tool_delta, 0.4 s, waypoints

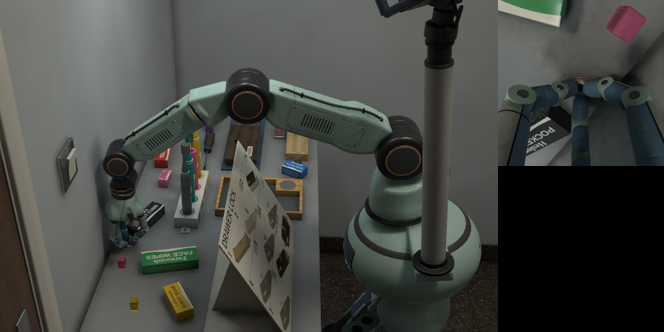R -312 1075 1349, -3 100 1, -100 -3 8, 9, tips 0 -13 144, 10 6 144, -12 7 145. Base. Camera 1099, 0 53 85, 100 0 0

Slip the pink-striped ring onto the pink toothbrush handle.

R440486435501501500491t500507497i491495495m509495495
